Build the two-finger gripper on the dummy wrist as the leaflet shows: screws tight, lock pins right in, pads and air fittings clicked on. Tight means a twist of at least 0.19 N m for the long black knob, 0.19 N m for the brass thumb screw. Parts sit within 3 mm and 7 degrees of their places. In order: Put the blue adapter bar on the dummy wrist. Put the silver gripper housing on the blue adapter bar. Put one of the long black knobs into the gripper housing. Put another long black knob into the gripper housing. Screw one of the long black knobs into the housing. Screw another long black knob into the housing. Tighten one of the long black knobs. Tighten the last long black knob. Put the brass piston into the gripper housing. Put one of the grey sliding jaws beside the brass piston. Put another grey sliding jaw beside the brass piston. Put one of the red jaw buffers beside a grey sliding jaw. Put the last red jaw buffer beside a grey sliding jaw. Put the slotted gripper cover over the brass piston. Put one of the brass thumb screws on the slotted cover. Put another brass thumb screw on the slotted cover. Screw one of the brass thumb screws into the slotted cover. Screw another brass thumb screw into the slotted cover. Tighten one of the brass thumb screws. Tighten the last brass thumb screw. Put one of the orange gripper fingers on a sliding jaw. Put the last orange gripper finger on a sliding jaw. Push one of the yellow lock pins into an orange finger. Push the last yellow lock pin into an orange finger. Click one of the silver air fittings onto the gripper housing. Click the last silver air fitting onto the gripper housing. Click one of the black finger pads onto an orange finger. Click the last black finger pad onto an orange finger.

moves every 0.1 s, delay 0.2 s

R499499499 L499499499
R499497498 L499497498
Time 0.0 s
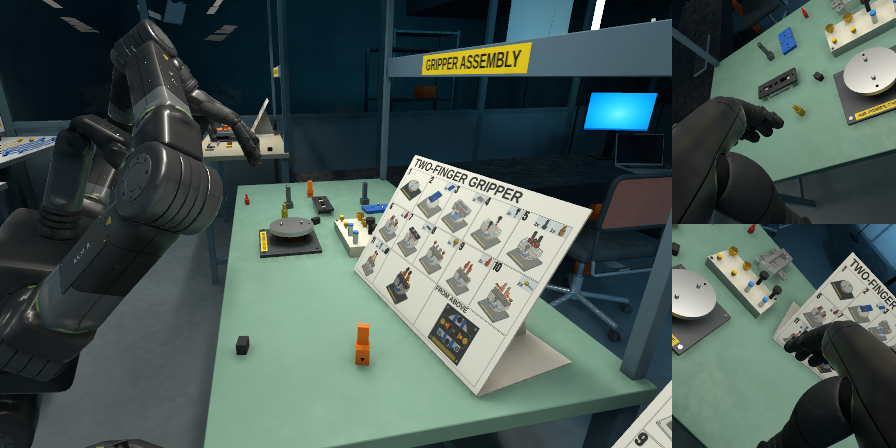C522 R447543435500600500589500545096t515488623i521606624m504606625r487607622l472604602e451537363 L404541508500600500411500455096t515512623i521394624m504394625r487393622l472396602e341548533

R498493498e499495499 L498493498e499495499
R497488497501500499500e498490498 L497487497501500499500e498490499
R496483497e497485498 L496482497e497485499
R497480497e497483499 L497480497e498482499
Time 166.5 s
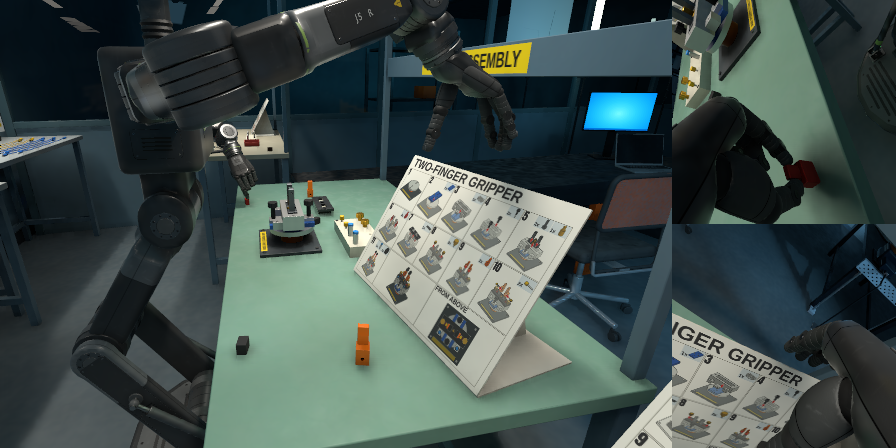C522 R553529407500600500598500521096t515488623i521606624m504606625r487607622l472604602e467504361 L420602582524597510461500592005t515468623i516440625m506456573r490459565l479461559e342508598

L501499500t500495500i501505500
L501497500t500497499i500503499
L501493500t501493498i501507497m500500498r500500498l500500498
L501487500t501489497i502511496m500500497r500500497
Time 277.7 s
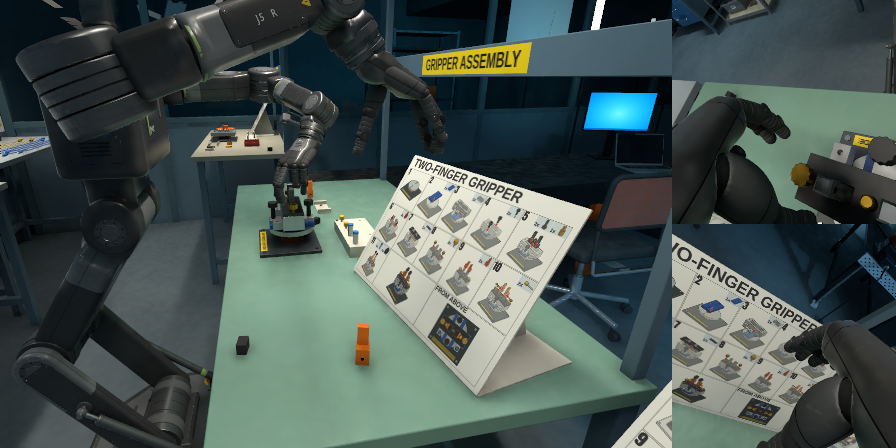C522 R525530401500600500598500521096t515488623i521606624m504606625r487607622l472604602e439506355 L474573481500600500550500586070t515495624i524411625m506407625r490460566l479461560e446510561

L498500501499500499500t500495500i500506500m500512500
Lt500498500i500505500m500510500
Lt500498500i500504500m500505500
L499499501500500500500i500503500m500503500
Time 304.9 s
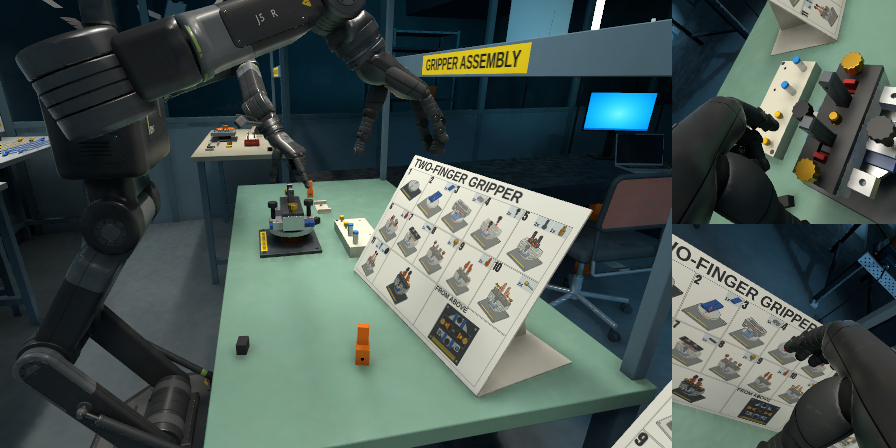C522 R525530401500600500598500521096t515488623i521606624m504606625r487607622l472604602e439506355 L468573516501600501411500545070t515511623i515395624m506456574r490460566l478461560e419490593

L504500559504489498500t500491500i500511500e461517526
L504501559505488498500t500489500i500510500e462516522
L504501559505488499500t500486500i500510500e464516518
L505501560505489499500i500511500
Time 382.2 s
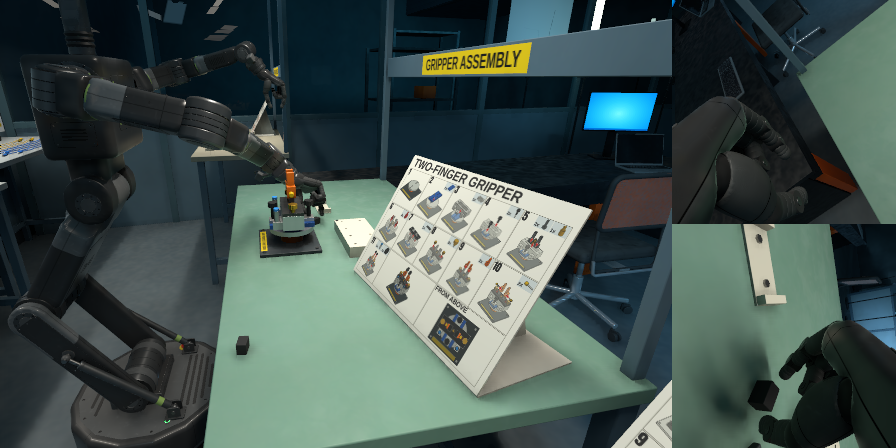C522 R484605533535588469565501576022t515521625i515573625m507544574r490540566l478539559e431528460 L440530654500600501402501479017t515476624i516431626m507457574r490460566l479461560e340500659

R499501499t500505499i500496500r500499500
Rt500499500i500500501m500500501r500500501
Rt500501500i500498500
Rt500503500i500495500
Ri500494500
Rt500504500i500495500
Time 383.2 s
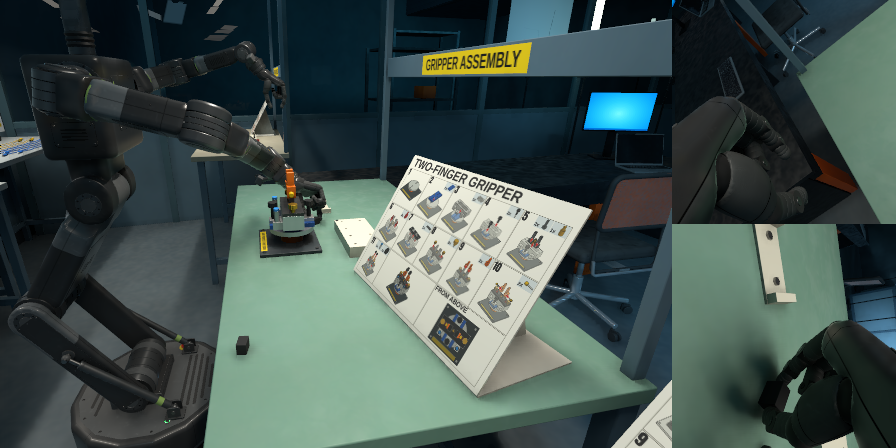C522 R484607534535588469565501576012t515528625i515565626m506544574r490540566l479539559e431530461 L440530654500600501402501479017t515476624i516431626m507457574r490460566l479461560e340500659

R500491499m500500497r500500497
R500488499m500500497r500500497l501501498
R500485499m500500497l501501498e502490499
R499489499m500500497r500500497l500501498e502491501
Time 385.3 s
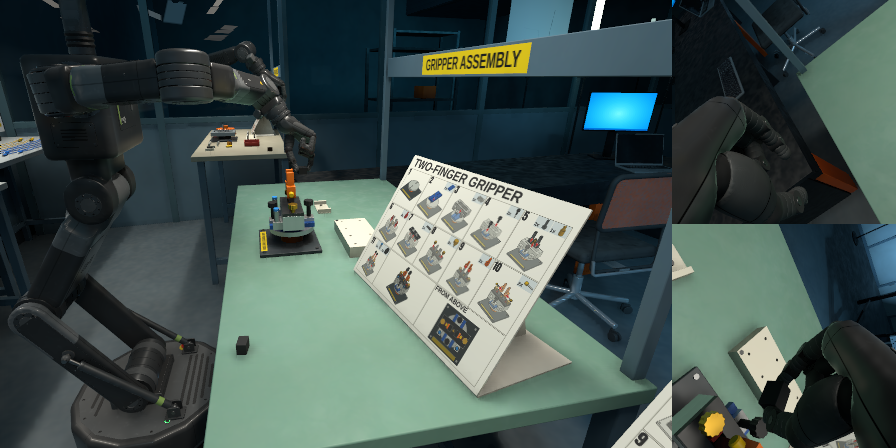C522 R477561514506594466589510544010t515529624i515564625m507545562r490542556l478541551e429504444 L440530654500600501402501479017t515476624i516431626m507457574r490460566l479461560e340500659

R491503476502510504500e493501485
R495515487501506503500
R498512494
hold
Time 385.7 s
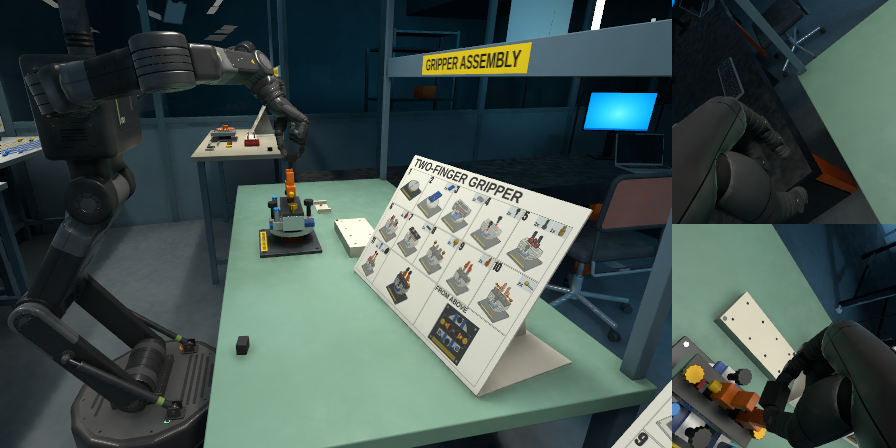C522 R472552502494595471595514527010t515529624i515564625m507545562r490542556l478541551e424499434 L439530654500600501402501479017t515476624i516431626m507457574r490460566l479461560e340500659

hold
hold
R499500499501500499500
R499501498
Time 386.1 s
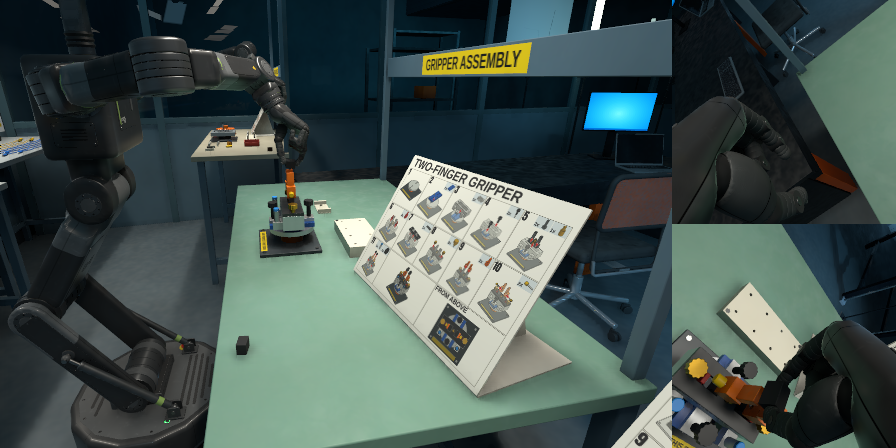C522 R471555501492595471595516525010t515529624i515564625m507545562r490542556l478541551e424501434 L440530654500600501402500479017t515476624i516431626m507457574r490460566l479461560e340500659

R499502498502500500500
R499502498501500500500
hold
R499500499
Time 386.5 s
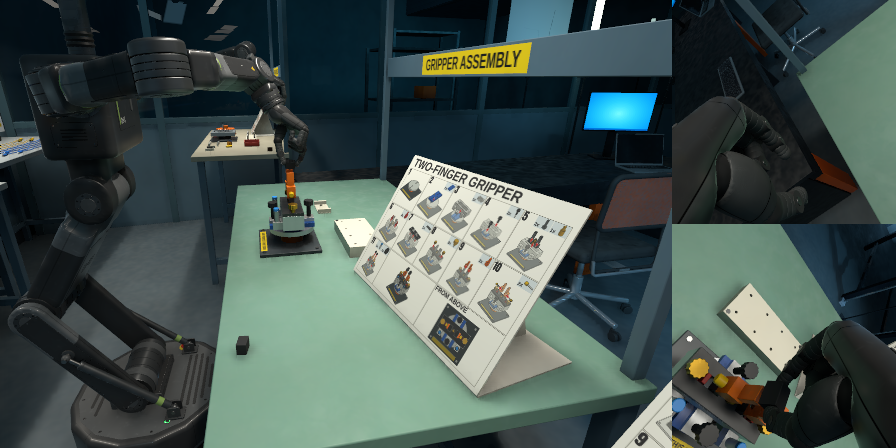C522 R471556501492596472595515525010t515529624i515564625m507545562r490542556l478541551e424501433 L440530654500600501402501479017t515476624i516431626m507457574r490460566l479461560e340500659

R498500500
R496500501
R496500501499500499500
R497500501498500497500
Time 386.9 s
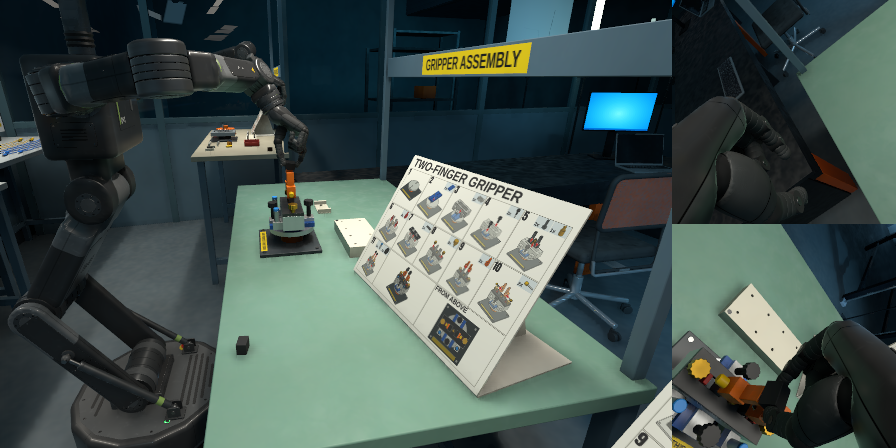C522 R471557501492596472596515525010t515529624i515564625m507545562r490542556l478541551e424501433 L440530654500600501402501479017t515476624i516431626m507457574r490460566l479461560e340500659

R497502501494500494500
R496503501491500491500
R497503502490500489500
R498503501491500489500
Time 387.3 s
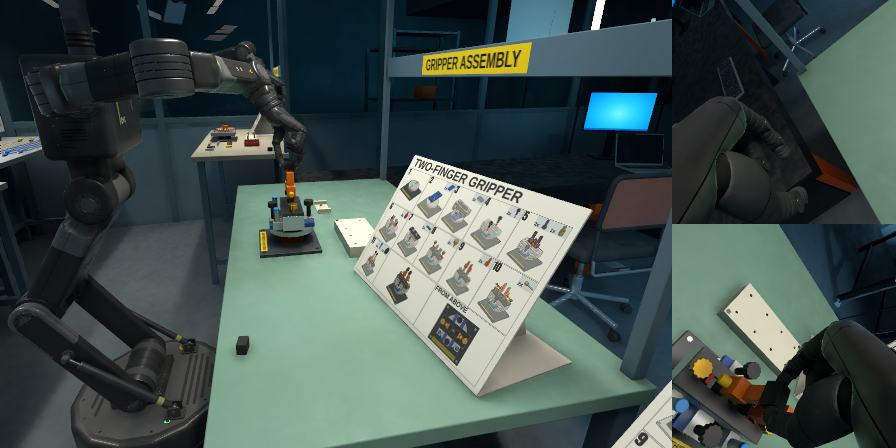C522 R470557501497595467596511525010t515529624i515564625m507545562r490542556l478541551e425501436 L440530654500600501402501479017t515476624i516431626m507457574r490460566l479461560e340500659

R498502500494500493500
hold
hold
hold
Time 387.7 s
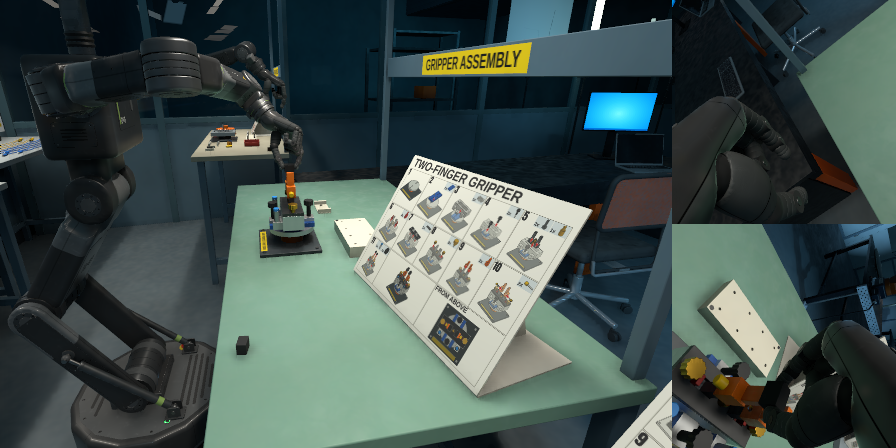C522 R470559502508590458597502524010t515529624i515564625m507545562r490542556l478541551e427501439 L440530654500600501402501479017t515476624i516431626m507457574r490460566l479461560e340500659

hold
R499502500497500498500
R499505500495500496500
R498506500496500496500t502514496i502488497r500501500
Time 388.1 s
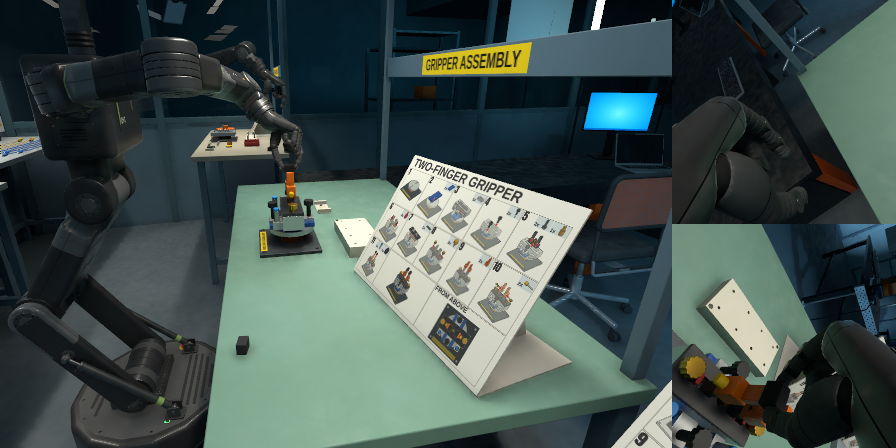C522 R470559502508590458597502524010t515529624i515564625m507545562r490542556l478541551e427501439 L440530654500600501402501479017t515476624i516431626m507457574r490460566l479461560e340500659

R499505499
R499503499
R499503498
R499503498
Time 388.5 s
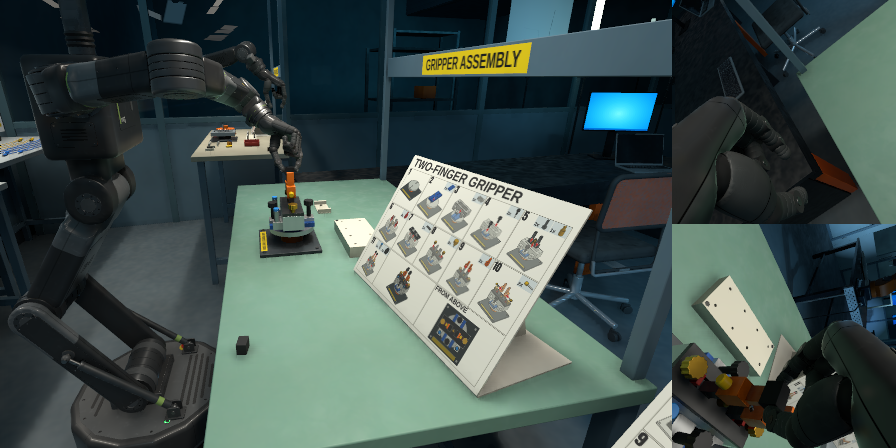C522 R470560502512588454597499524010t515529624i516564625m507545562r490543556l478541551e428502441 L440530654500600501402501479017t515476624i516431626m507457574r490460566l479461560e340500659

hold
R499500499
R499498499
R499496499
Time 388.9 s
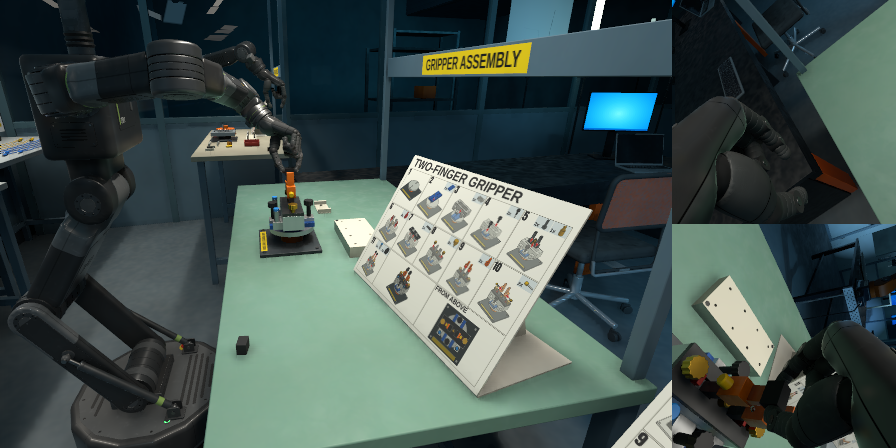C522 R470561502512588454597499524010t515530624i516564625m507545562r490543556l478541551e428502441 L440530654500600501402501479017t515476624i516431626m507457574r490460566l479461560e340500659

R499495498
hold
hold
hold
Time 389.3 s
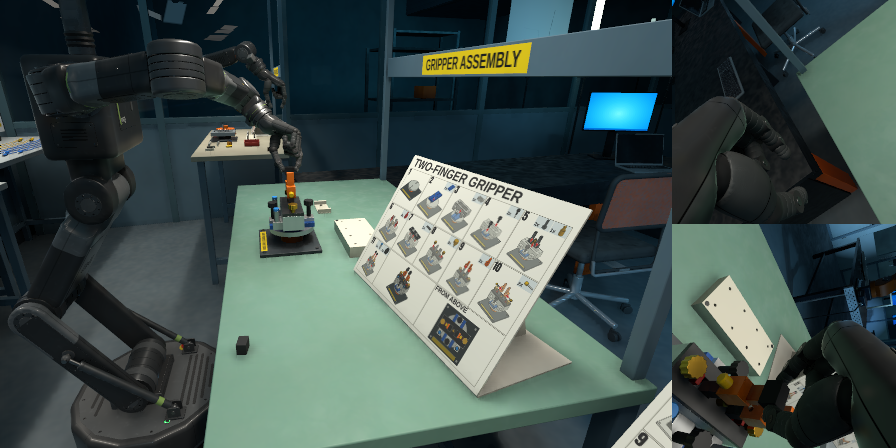C522 R470560502512588454597499524010t516530624i516565625m507545562r490543556l478541551e428502441 L440530654500600501402500479017t515476624i516431626m507457574r490460566l479461560e340500659

hold
R499500499
R499502499t501509497i501490497
R499502499t500503499i500497499
Rt500499500i500501500
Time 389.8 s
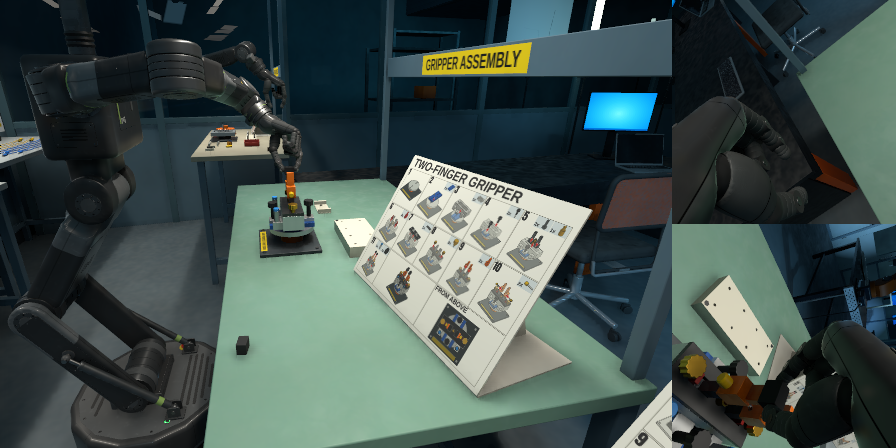C522 R470560502512588454597499524010t516530624i516565625m507545562r490543556l478541551e427502441 L440530654500600501402501479017t515476624i516431626m507457574r490460566l479461560e340500659

Rt500499500
Rt500498500i500502500
Rt500498500i500502500
R499498499500501500500t500495500i500505500m500499502r500499501l500499501
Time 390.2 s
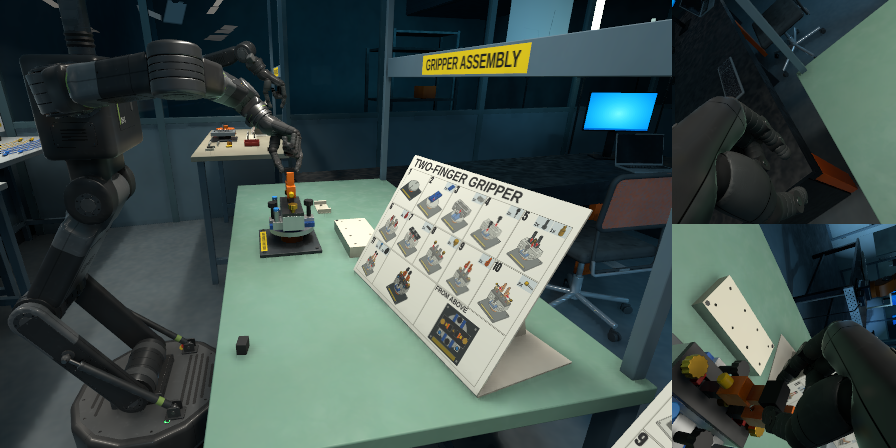C522 R470561502512588454597499524013t516528624i516567625m507545562r490543556l478541551e428502441 L440530654500600501402501479017t515476624i516431626m507457574r490460566l479461560e340500659

R499489496500502500500i500505500m500499506r500500503l501498503
R499479490501503500500t500496501r500498506l501498505e496489495
R498475476502509500500t499498501m500500506r500499503l500499503e491486484
R497479461502515500500t499497500i499502500m499500506r500497504l500500502
R497488449502519500500i500502500m499500505r500498503l500500502
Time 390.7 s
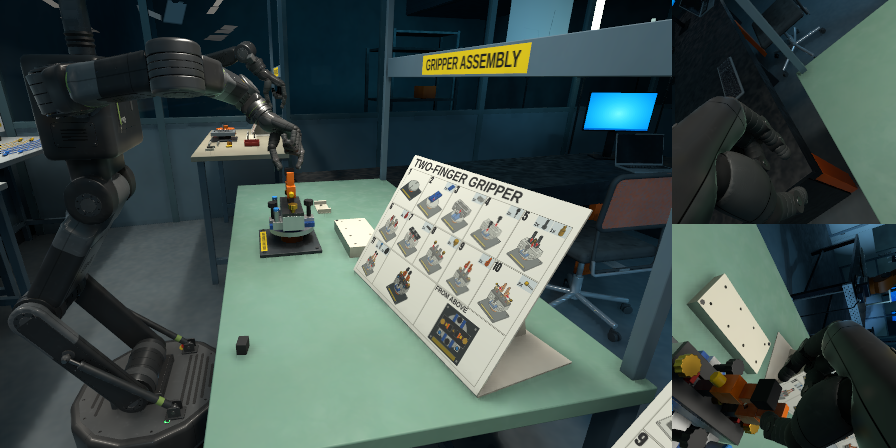C522 R470556500511588454598499521021t516522624i515572625m507544568r490542561l479539555e426499438 L440530654500600501402500479017t515476624i516431626m507457574r490460566l479461560e340500659

R497496442503521500500t500498500i500502500m500500504
R497505441503521500500m500500502r500500502
R497509442503521500500r500500502l500500502e480506469
R497511442502521500500e480507472
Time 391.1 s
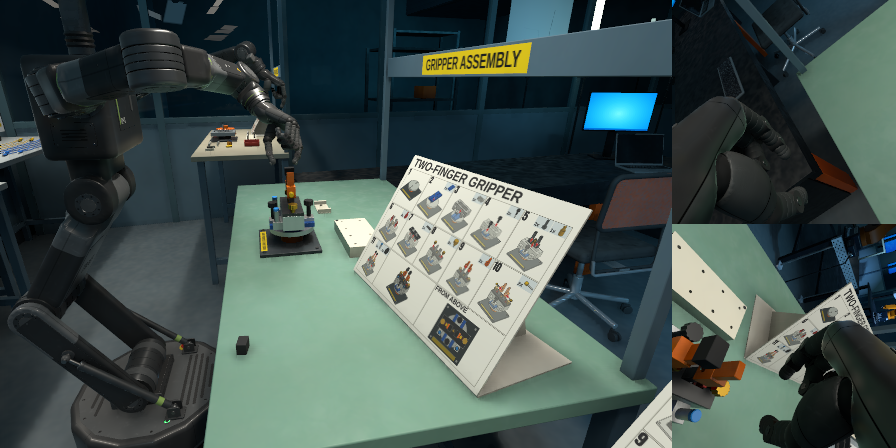C522 R469552480499590456600499495024t515520624i515574625m506544574r490539564l478539557e419500425 L440530654500600501402501479017t515476624i516431626m507457574r490460566l479461560e340500659

R496511441502522499500r500501501e478506472
R495512441502522499500l501500501
R496511442502521499500
R496512441502522499500
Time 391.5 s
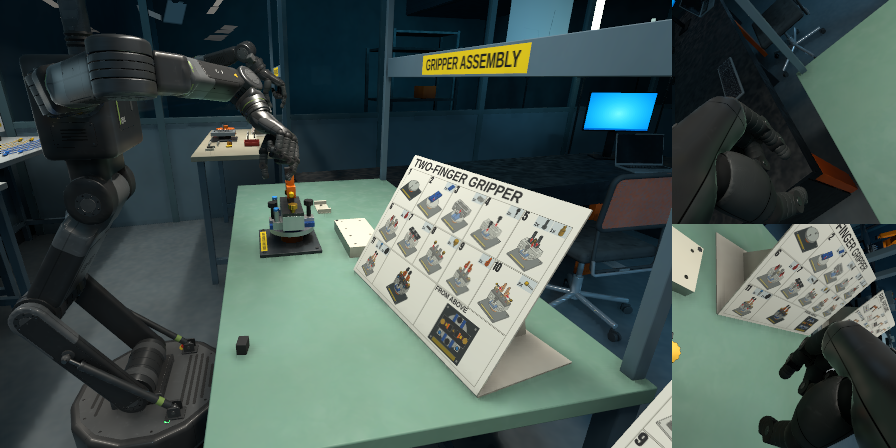C522 R468556461488591461595499470025t515520624i515575625m506544574r490540566l478539559e413502417 L440530654500600501402501479017t515476624i516431626m507457574r490460566l479461560e340500659

R496512442502521499500
R496512442502521498500
R496511442502521498500e479505484
R496511442502521498500e481503486
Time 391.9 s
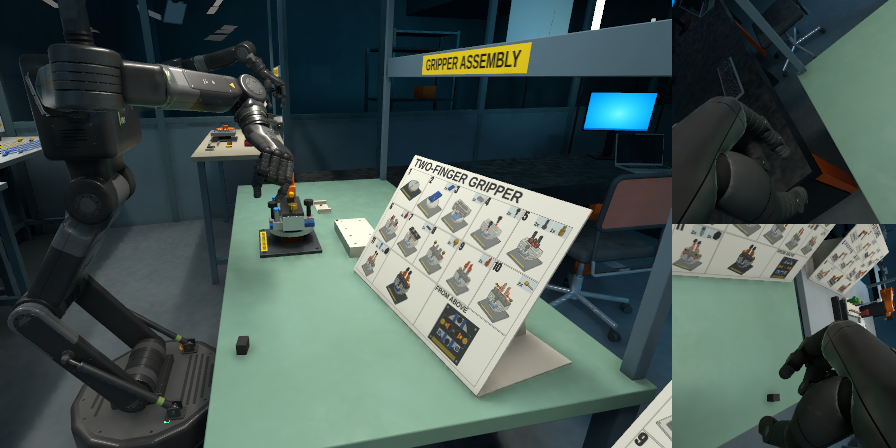C522 R466561438479593468583500444025t515520624i515575625m506544574r490540566l479539559e405506408 L440530654500600501402501479017t515476624i516431626m507457574r490460566l479461560e340500659

R495512442502521498500
R495513443501521497500
R495516444501521497500
R496521447501521497500
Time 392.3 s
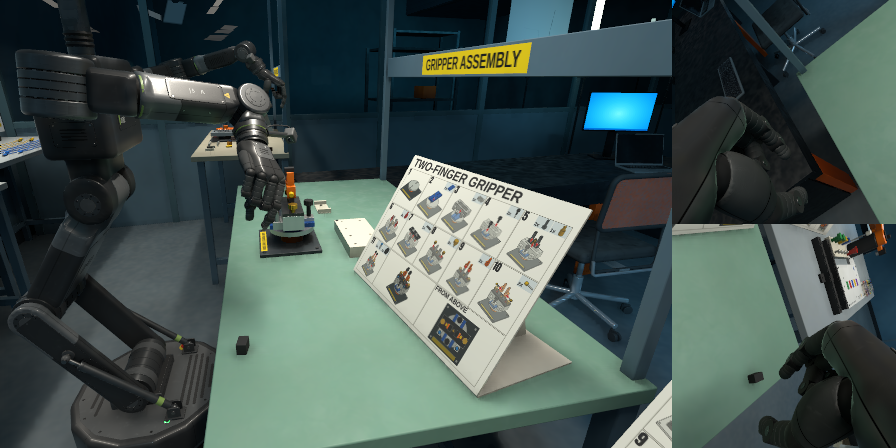C522 R465566415473594479563500422025t515520624i515575625m506544574r490540566l479539559e397508402 L440530654501600501402501479017t515476624i516431626m507457574r490460566l479461560e340500659

R496528450501521497500
R496536457501521497500
R497542464500521497500
R498546474500520497500e519511512
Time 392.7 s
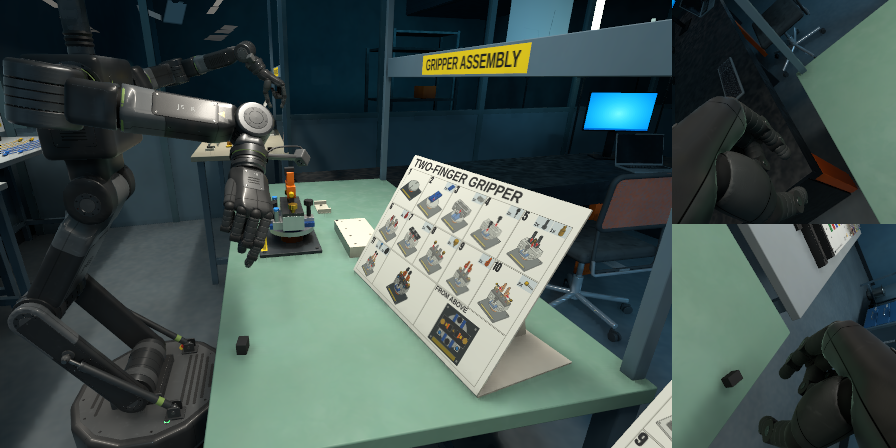C522 R464575395472595489538500407025t515520624i515575625m506544574r490540566l479539559e394511400 L440530654500600501402501479017t515476624i516431626m507457574r490460566l479461560e340500659

R498545482500518497500
R499539490500514498500
R498532496500509499500
R499518500
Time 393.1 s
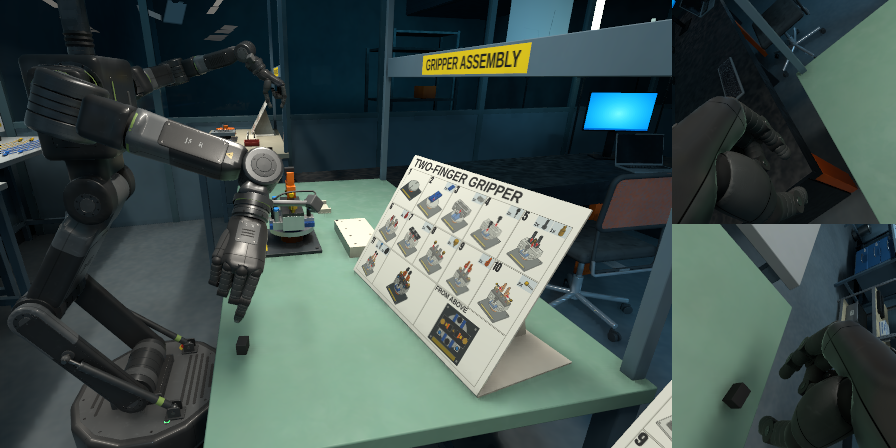C522 R464593383473596497511500401025t515520624i515575625m506544574r490540566l479539559e400516404 L440530654500600501402501479017t515476624i516431626m507457574r490460566l479461560e340500659

R499506500499501499500
hold
hold
hold
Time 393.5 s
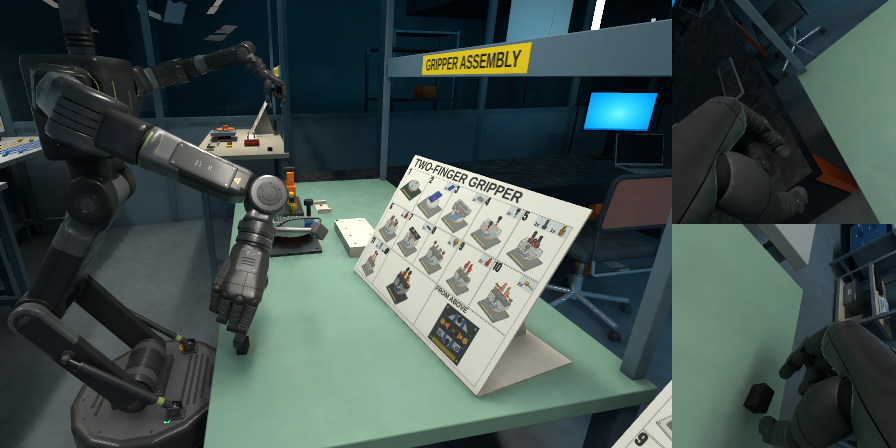C522 R463602382474597499503500400025t515520624i515575625m506544574r490540566l479539559e403520407 L440530654500600501402501479017t515476624i516431626m507457574r490460566l479461560e340500659

R499499500
hold
R499499501
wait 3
R500506501501501500500
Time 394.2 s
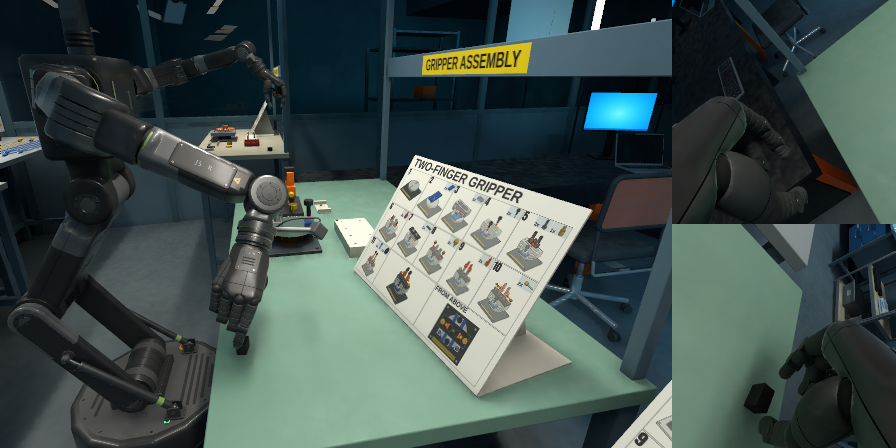C522 R463602382474597499503499400025t515520624i515575625m506544574r490540566l479539559e403520407 L440530654500600501402501479017t515476624i516431626m507457574r490460566l479461560e340500659

R501513501501502500500t500503500i500497500
R501514501t500505500i500495500
R500510500500501500500t500501500i500498500
R499505500t500505499i500495499m500500499
Rt500501500i500498500m500500501
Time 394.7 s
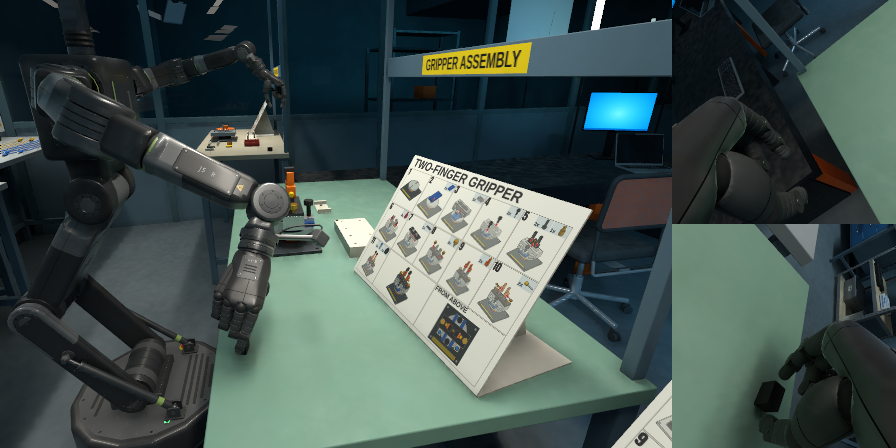C522 R464606383474597500501500400021t515522624i515572625m506544574r490540566l479539559e405522409 L440530654500600501402501479017t515476624i516431626m507457574r490460566l479461560e340500659

Rt500504499i500496499m500500499
Rt499500500i499500500m500500501
Rt500503500i500496500
Ri500497501
